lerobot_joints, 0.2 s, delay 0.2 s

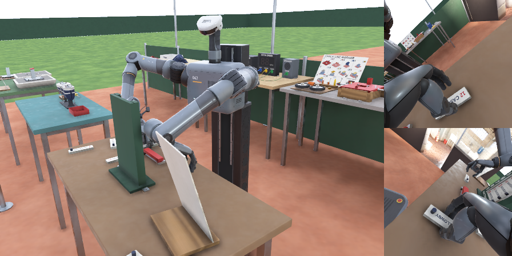R joints 79 98 -115 122 -48 26 106, 387 -199 17, -2 0 -100, 29 96 -1, 31, tips 17 24 123, 26 71 125, 6 71 124, -13 40 66. L joints 94 40 -118 57 -51 100 4, 545 192 52, -1 -1 -100, 95 -30 -1, 44, tips 16 -16 124, 26 -77 125, 6 -77 125, -13 -40 67. Torso joints 585. Base. Camera 1345 895 612, -73 -60 -34, -63 78 -3
{"right_j1.pos": 78.8, "right_j2.pos": 97.5, "right_j3.pos": -115.0, "right_j4.pos": 122.3, "right_j5.pos": -48.3, "right_j6.pos": 26.4, "right_j7.pos": 106.1, "right_grip.pos": 32, "right_thumb_x.pos": 16.9, "right_thumb_y.pos": 23.9, "right_thumb_z.pos": 123.2, "right_index_x.pos": 25.7, "right_index_y.pos": 70.8, "right_index_z.pos": 124.5, "right_middle_x.pos": 5.6, "right_middle_y.pos": 71.1, "right_middle_z.pos": 124.2, "right_ring_x.pos": -13.1, "right_ring_y.pos": 40.5, "right_ring_z.pos": 66.5, "left_j1.pos": 94.1, "left_j2.pos": 40.4, "left_j3.pos": -117.8, "left_j4.pos": 56.6, "left_j5.pos": -51.3, "left_j6.pos": 100.4, "left_j7.pos": 4.3, "left_grip.pos": 46, "left_thumb_x.pos": 16.5, "left_thumb_y.pos": -16.3, "left_thumb_z.pos": 123.7, "left_index_x.pos": 26.3, "left_index_y.pos": -76.7, "left_index_z.pos": 124.5, "left_middle_x.pos": 5.6, "left_middle_y.pos": -77.0, "left_middle_z.pos": 124.6, "left_ring_x.pos": -13.1, "left_ring_y.pos": -40.4, "left_ring_z.pos": 66.6, "t1.pos": 584.9, "forward.pos": 0.0, "left.pos": 0.0, "turn_left.pos": 0.0}

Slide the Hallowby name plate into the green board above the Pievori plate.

{"right_j1.pos": 79.4, "right_j2.pos": 97.6, "right_j3.pos": -115.2, "right_j4.pos": 122.5, "right_j5.pos": -49.5, "right_j6.pos": 26.3, "right_j7.pos": 107.4, "right_grip.pos": 13, "right_thumb_x.pos": 17.8, "right_thumb_y.pos": 36.6, "right_thumb_z.pos": 120.5, "right_index_x.pos": 25.7, "right_index_y.pos": 64.5, "right_index_z.pos": 123.7, "right_middle_x.pos": 5.6, "right_middle_y.pos": 64.7, "right_middle_z.pos": 122.5, "right_ring_x.pos": -13.1, "right_ring_y.pos": 40.4, "right_ring_z.pos": 63.5, "left_j1.pos": 94.1, "left_j2.pos": 40.4, "left_j3.pos": -117.8, "left_j4.pos": 56.6, "left_j5.pos": -51.3, "left_j6.pos": 100.4, "left_j7.pos": 4.3, "left_grip.pos": 46, "left_thumb_x.pos": 16.6, "left_thumb_y.pos": -16.9, "left_thumb_z.pos": 123.7, "left_index_x.pos": 25.8, "left_index_y.pos": -76.7, "left_index_z.pos": 124.5, "left_middle_x.pos": 5.6, "left_middle_y.pos": -77.0, "left_middle_z.pos": 124.5, "left_ring_x.pos": -13.1, "left_ring_y.pos": -40.4, "left_ring_z.pos": 66.7, "t1.pos": 584.9, "forward.pos": -0.1, "left.pos": 0.0, "turn_left.pos": 0.0}
